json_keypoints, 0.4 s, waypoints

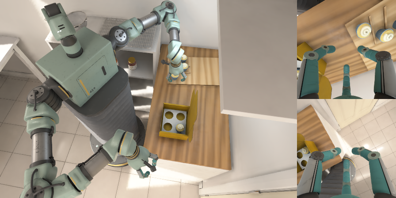R 513 -143 269, 42 6 -91, -46 -84 -27, 33, tips 0 -25 147, 21 12 147, -22 12 147. L 310 418 142, 7 14 -99, -58 81 7, 65, tips 0 41 147, 35 -20 146, -35 -20 146. Base. Camera 602 -230 1099, -31 38 -87, 79 61 -2
{"right": {"points": [463.0, -150.2, 377.4, 525.4, -120.9, 275.6, 500.7, -165.8, 261.4], "thumb": [0.0, -24.7, 146.8], "index": [20.9, 12.0, 146.7], "middle": [-21.6, 12.4, 146.5]}, "left": {"points": [302.0, 401.8, 261.0, 286.0, 453.0, 145.5, 335.0, 383.6, 139.4], "thumb": [0.0, 40.5, 146.9], "index": [35.2, -20.0, 146.4], "middle": [-35.3, -20.3, 146.4]}, "base": [0.0, 0.0, 0.000]}

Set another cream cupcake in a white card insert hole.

{"right": {"points": [463.0, -150.1, 377.3, 525.5, -120.8, 275.5, 500.7, -165.8, 261.3], "thumb": [0.0, -24.9, 146.9], "index": [21.2, 12.1, 146.8], "middle": [-22.0, 12.5, 146.6]}, "left": {"points": [270.3, 474.0, 234.0, 232.0, 520.6, 121.8, 293.7, 462.6, 109.3], "thumb": [0.0, 40.7, 146.9], "index": [35.5, -20.2, 146.4], "middle": [-35.0, -20.0, 146.4]}, "base": [0.1, 0.1, 0.000]}
